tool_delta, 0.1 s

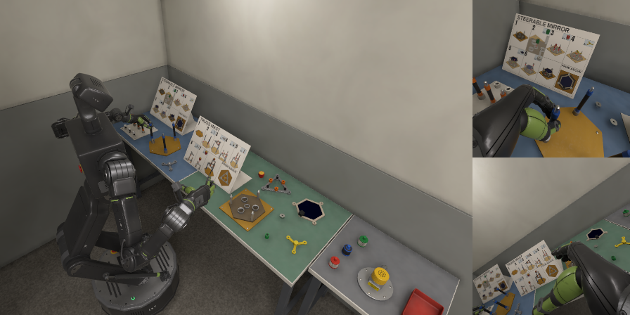R -128 764 784, -33 31 89, 94 0 35, 96, tips 15 -12 123, 21 106 124, 4 106 125, -13 107 122, -28 104 102. L -520 1005 1543, 71 70 -10, -10 -4 -99, 8, tips 17 -34 125, 24 -56 126, 7 -58 125, -10 -42 57, -22 -41 52. Base. Camera 1141, 3 63 78, 100 -4 0

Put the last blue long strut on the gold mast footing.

R500500500500500500500t500500500i500500500r500500500 L491500508500500500492t499492497i500503499m499504499r500501500l501501501 B500500500
